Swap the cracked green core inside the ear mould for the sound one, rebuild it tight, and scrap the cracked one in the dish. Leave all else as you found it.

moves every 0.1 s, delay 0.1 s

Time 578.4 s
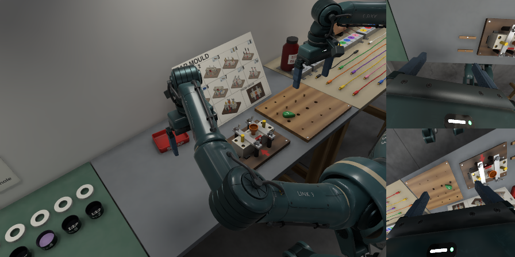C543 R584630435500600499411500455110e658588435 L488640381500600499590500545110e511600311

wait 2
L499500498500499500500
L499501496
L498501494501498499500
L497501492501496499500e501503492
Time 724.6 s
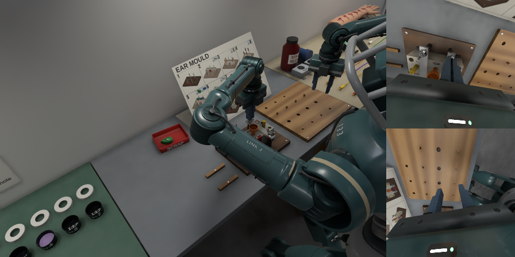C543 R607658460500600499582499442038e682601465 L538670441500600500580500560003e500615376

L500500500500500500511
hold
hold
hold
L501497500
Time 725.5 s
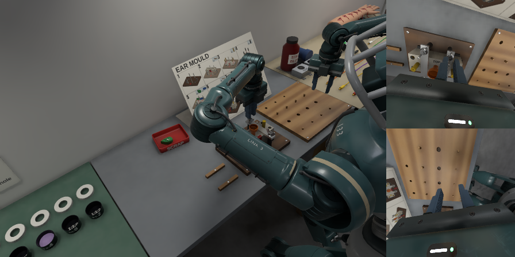C543 R607658460500600499582499442038e682600465 L540666441500600500580500560006e501612377

L510509501
L500510495
L492506486
L485502483
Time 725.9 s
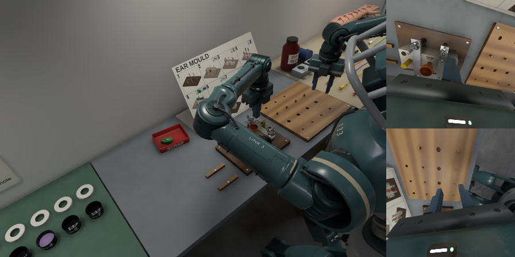C543 R607658460500600499582499442038e682601465 L543669440500600500580500560000e500613376

L479500488
L477500495
L479500510
L489501520e507500511
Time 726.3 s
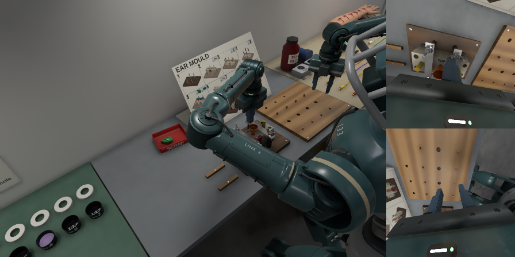C543 R607658459500600499582499442038e682601465 L535669437500600500580500560000e497615372

L499500524
L512500519
L521500512
L524500502
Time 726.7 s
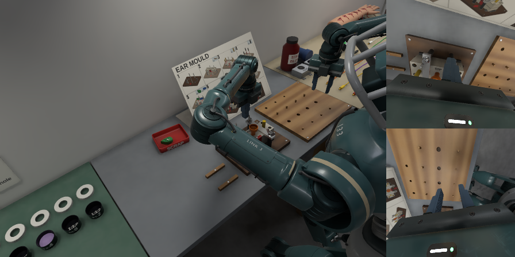C543 R607658459500600499582499442038e682601465 L535670445500600499580501560000e502615379

L521499489
L512499481
L504500476
L489500480e488497481
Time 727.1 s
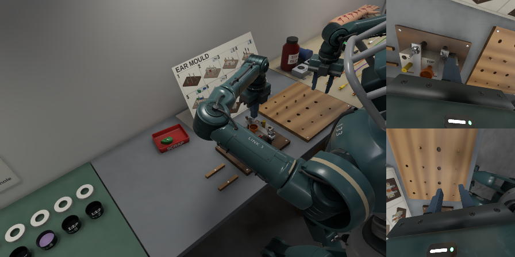C543 R607658460500600499582499442038e682601465 L542670440499600500580500560000e500614376

L479500488
L476500497
L479500511
L488501519
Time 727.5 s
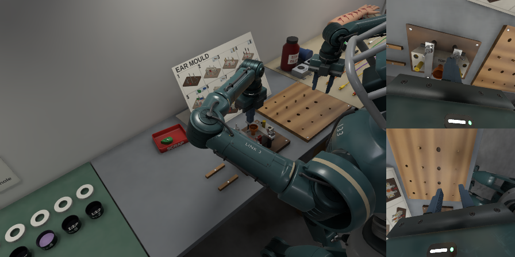C543 R607658459500600499582499442038e682601465 L535669437501600500580499560000e497614372

L495501524
L510501520
L521500512
L524500501
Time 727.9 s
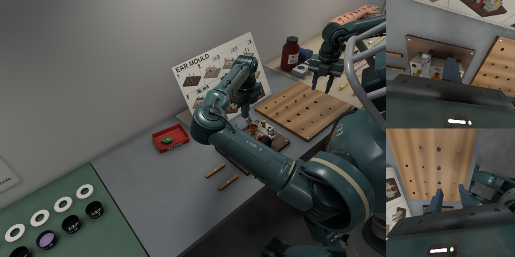C543 R607658460500600499582499442038e682601465 L535670445500600500580500560000e502615379

L521500489
L512500481e496493491
L504500476e491495485
L491499479
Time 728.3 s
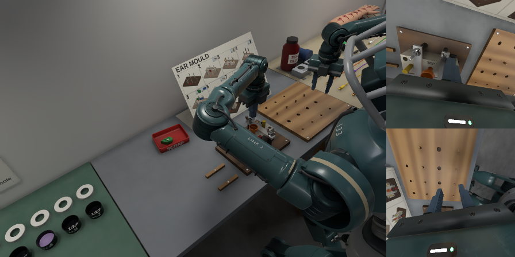C543 R607658460500600499582499442038e682601465 L542670441499600500580500560000e500613376

L480500487
L476501497
L479500511
L488501520
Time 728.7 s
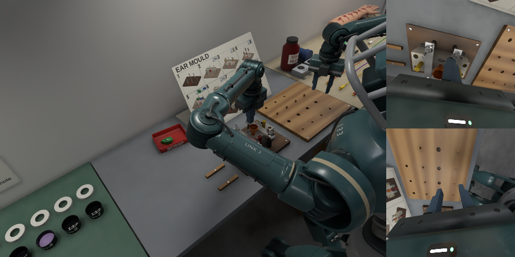C543 R607658459500600499582499442038e682601465 L535670437501600500580499560000e497615372

L496501524
L511501520
L521499512
L524499501
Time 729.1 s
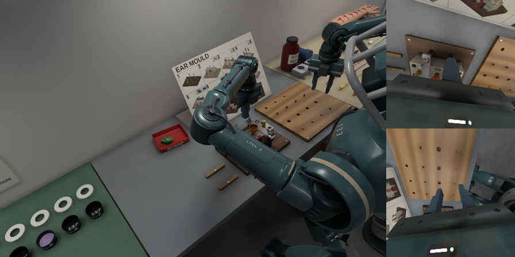C543 R607658460500600499582499442038e682601465 L535670445500600500580500560000e502615379

L520500489e502494499
L514500483e497494493
L509500482
L504496486
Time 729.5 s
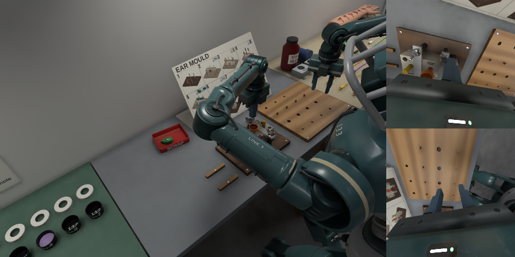C543 R607658460500600499582499442038e682601465 L542670441499600500580500560000e501613377

L500491495
L496491499499500500514
L490494499
L488502499
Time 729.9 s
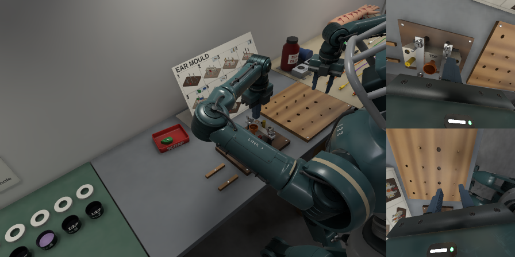C543 R607658460500600499582499442038e682601465 L542667439499600500580501560007e500612376

L493509499
L498510499
L501506500
hold
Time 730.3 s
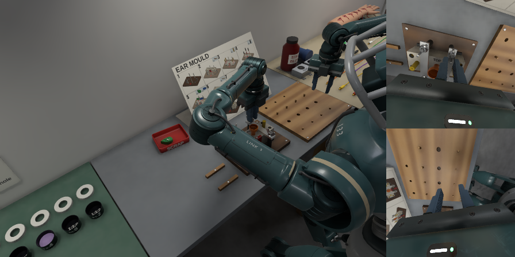C543 R607658460500600499582499442038e682601465 L539670438500600500580501560014e499614375

L500500500
L500500500500500500486
hold
L500500500
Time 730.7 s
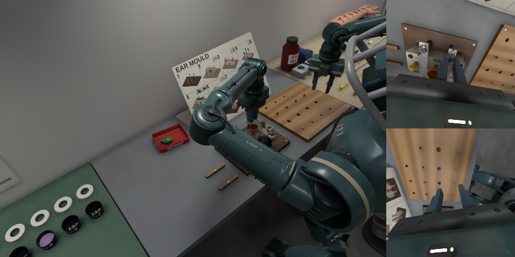C543 R607658460500600499582499442038e682601465 L539670439500600500580500560005e499614375

hold
hold
hold
L499500500500504500500
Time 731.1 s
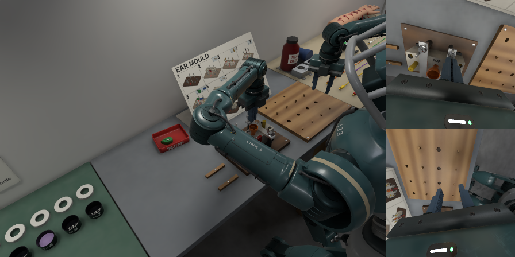C543 R607658460500600499582499442038e682601465 L539670439500600500580501560003e499614375

L498500499501512500500
L498500499501518500500
L498500499500520500500e498501498
L498500499500520500500
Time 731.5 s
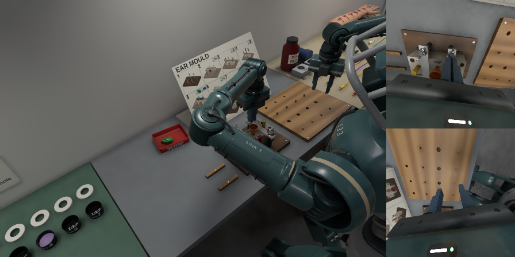C543 R607658460500600499582499442038e682600465 L539670438499600500590501544003e499615375

L497500499500520500500
L497500500501521500500
L497500500501521500500
L498500500501516500500
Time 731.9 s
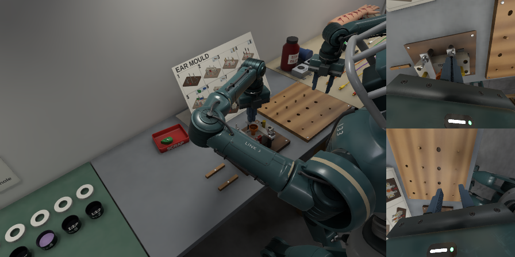C543 R607658460500600499582499442038e682600465 L538670438499600500599501515003e498617375

hold
L499500500500502499500
hold
hold
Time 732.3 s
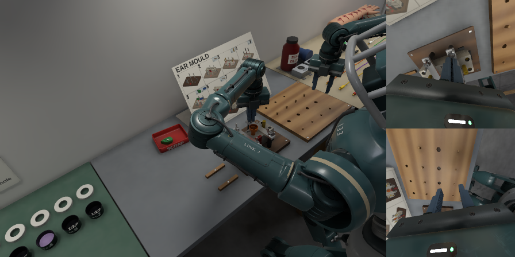C543 R607658460500600499582499442038e682600465 L538670438500600500600500505003e498617374

L499500500500500500511
hold
hold
hold
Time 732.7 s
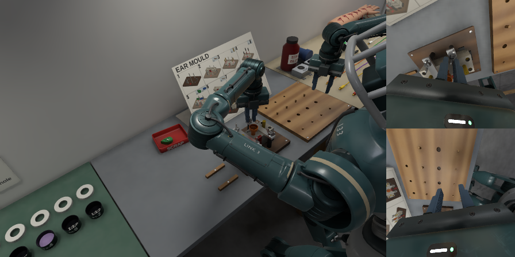C543 R607658460500600499582499442038e682600465 L538670438500600500600500505014e498617374

L501495500
L501488499
L504486495500497500500
L510491488500490500500e501490495
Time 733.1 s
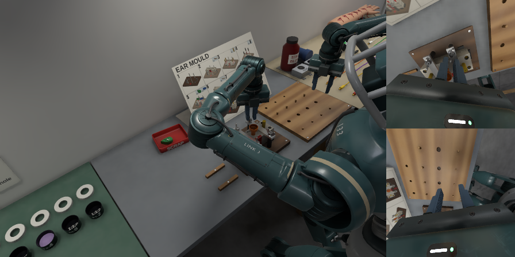C543 R607658460500600499582499442038e682600465 L538666437500600500600500507014e498616374

L514496483500485500500e500490493
L516499481499483500500e499491493
L516500481499483500500
L517500480500482500500
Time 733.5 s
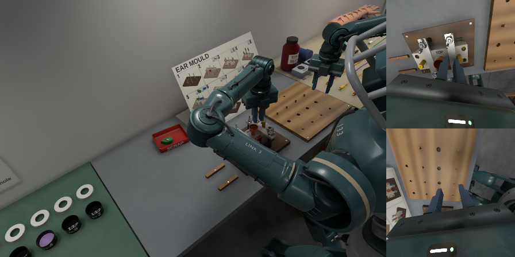C543 R607658460500600499582499442038e682600465 L545665430500600500595501530014e498612371

L517500480500483500500
L517500480499483499500
L515502483499484499500
L513505485500486500500
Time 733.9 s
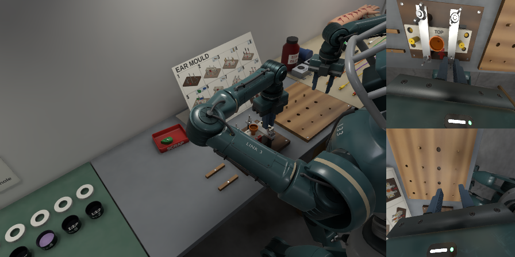C543 R607658460500600499582499442038e682600465 L552666422500600500585500553014e498609369

L509508489500490500500
L504512495
L501511499
hold
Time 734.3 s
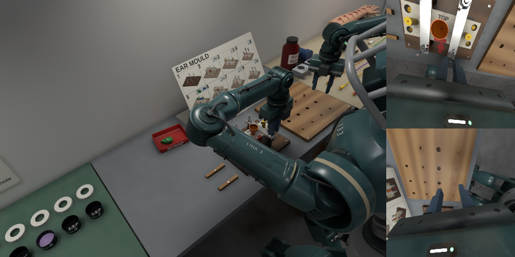C543 R607658460500600499582499442038e682600465 L554670419500600500580500560014e498610369

L500501500
L500500500500500500486
hold
hold
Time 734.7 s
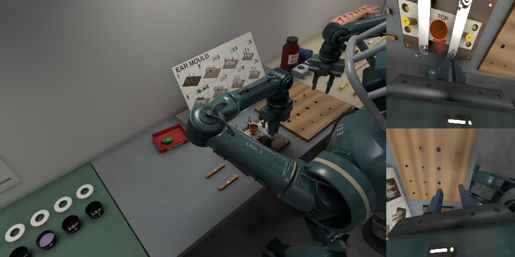C543 R607658460500600499582499442038e682600465 L554670419500600500580500560004e498610369

hold
L499500500500502500500
L499500499500508500500
L498500499500516500500e499501499
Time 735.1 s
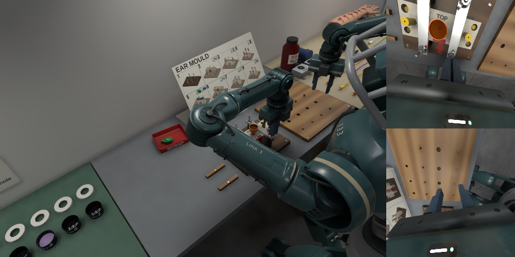C543 R607658460500600499582499442038e682600465 L554670419500600500583500556003e497610370

L498500499500520500500
L497500499500520500500
L497500499501520500500
L497500499501521500500
